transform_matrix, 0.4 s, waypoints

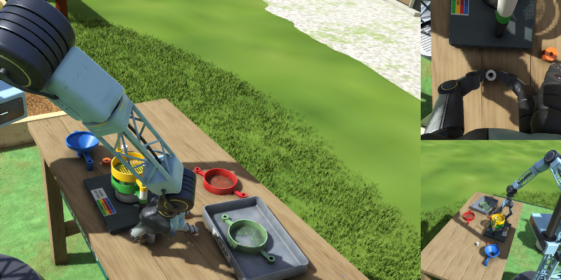R 567 306 790, -39 19 -90, 45 89 0, 20, tips 0 -23 175, 30 121 160, 0 21 177, -30 123 158. Base. Camera 1096 -392 1652, -41 75 -52, 83 54 12
matrix: -0.806 0.447 -0.389 0.567 0.403 0.895 0.193 0.306 0.434 -0.001 -0.901 0.790; gripper: 0.020; thumb: 0.000 -0.023 0.175; index: 0.030 0.121 0.160; middle: 0.000 0.021 0.177; ring: -0.030 0.123 0.158
base: 0.000 0.000 0.000

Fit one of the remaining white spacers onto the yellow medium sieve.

matrix: -0.806 0.446 -0.389 0.567 0.403 0.895 0.193 0.306 0.434 -0.001 -0.901 0.792; gripper: 0.001; thumb: 0.000 -0.010 0.171; index: 0.030 0.116 0.165; middle: 0.000 0.000 0.170; ring: -0.030 0.115 0.165
